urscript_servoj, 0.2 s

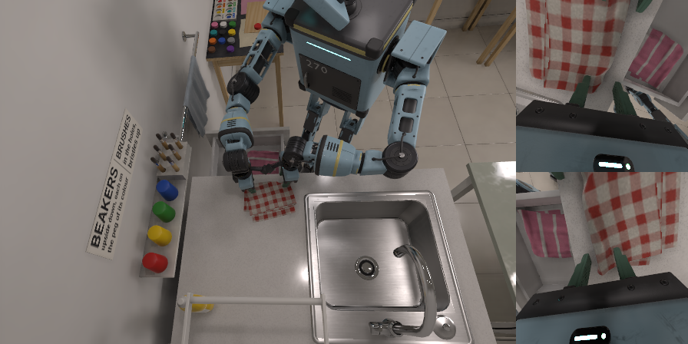R joints 86 -1 -65 43 67 -94 -96, 582 -25 945, -9 9 -99, 70 72 1, 42. L joints 90 27 -87 97 71 -77 27, 491 64 946, 16 -15 -98, -69 -72 0, 42. Torso joints 494. Base. Camera 864 366 1975, -29 -35 -89, -60 79 -11
servoj([1.4954, -0.0189, -1.1314, 0.7472, 1.1686, -1.6368, -1.6809]) # right
rq_move(158) # right
servoj([1.5632, 0.4626, -1.5208, 1.6939, 1.2479, -1.3453, 0.4796]) # left
rq_move(158) # left
set_torso([0.494])
set_base([0.000, 0.000, 0.0000])

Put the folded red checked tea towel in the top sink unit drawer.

servoj([1.4872, -0.0242, -1.1341, 0.7325, 1.1625, -1.6219, -1.6890]) # right
servoj([1.5503, 0.4614, -1.5270, 1.6882, 1.2345, -1.3336, 0.4773]) # left
set_base([0.000, 0.000, 0.0001])
